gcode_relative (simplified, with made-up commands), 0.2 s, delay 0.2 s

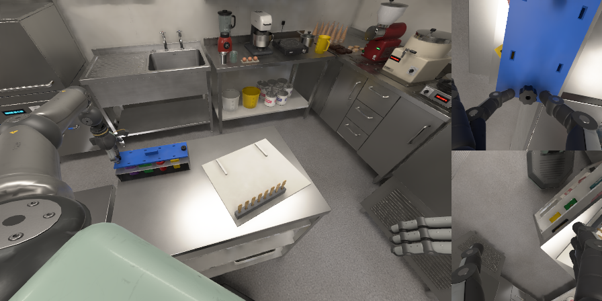R 378 -303 367, 0 0 -100, 0 100 0, 126, tips 0 -75 145, 23 74 147, 0 74 147, -23 74 147. L 407 737 109, -1 0 -100, -66 -75 1, 35, tips 0 28 145, 23 -101 130, 0 -25 146, -23 -101 131. Base. Head 25 47. Camera 126 36 754, 61 29 -74, 43 -90 0

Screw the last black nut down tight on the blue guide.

T1 G91 G1 X-0.4 Y0.1 Z0.1
T2 G91 G1 X0.0 Y-0.4 Z0.0 A0.3 B0.1 C17.4 S24.6
T2 M100 (thumb) 0.0 -1.9 1.5
T2 M100 (middle) 0.0 0.2 2.1
T2 M100 (ring) 0.0 -1.3 -0.8
